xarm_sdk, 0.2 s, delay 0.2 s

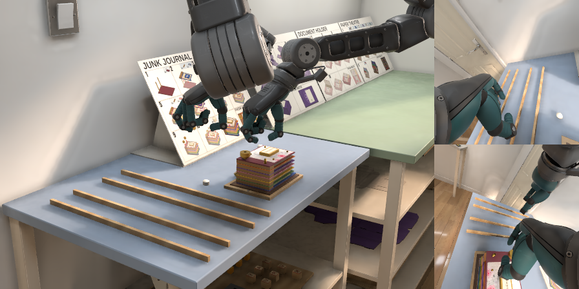R 120 -19 118, -2 1 -100, 22 98 1, 15, tips 17 26 107, 17 68 108, 7 43 74, -10 40 66. L 159 128 160, 1 0 -100, -50 -87 0, 21, tips 17 -21 106, 17 -72 108, 6 -44 74, -10 -40 66. Base. Camera -704 787 496, 74 -60 -32, -63 -78 0
right.set_servo_cartesian([120.3, -19.3, 117.7, 179.7, -1.0, 167.6])
right.set_gripper_position(129)
right.move_thumb(16.6, 26.2, 106.9)
right.move_index(17.3, 68.3, 108.0)
right.move_middle(6.6, 43.4, 73.9)
right.move_ring(-9.8, 40.4, 65.7)
left.set_servo_cartesian([158.6, 127.6, 160.1, -180.0, -0.4, -29.7])
left.set_gripper_position(190)
left.move_thumb(16.7, -21.5, 106.2)
left.move_index(16.8, -72.0, 107.6)
left.move_middle(6.4, -43.8, 74.3)
left.move_ring(-9.8, -40.1, 65.6)
base.move(0.0, 0.0, 0.0)

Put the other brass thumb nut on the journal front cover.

right.set_servo_cartesian([156.8, -19.7, 106.6, 180.8, -10.0, 179.2])
right.set_gripper_position(175)
right.move_thumb(16.3, 22.9, 106.9)
right.move_index(16.8, 71.3, 108.1)
right.move_middle(6.6, 43.4, 74.0)
right.move_ring(-9.8, 40.4, 65.8)
left.set_servo_cartesian([159.0, 127.7, 160.2, -179.9, -0.4, -29.7])
left.set_gripper_position(191)
left.move_thumb(16.5, -21.7, 106.9)
left.move_index(16.8, -72.0, 107.7)
left.move_middle(6.4, -43.9, 74.5)
left.move_ring(-9.8, -40.1, 65.7)
base.move(0.0, -0.2, 0.0)
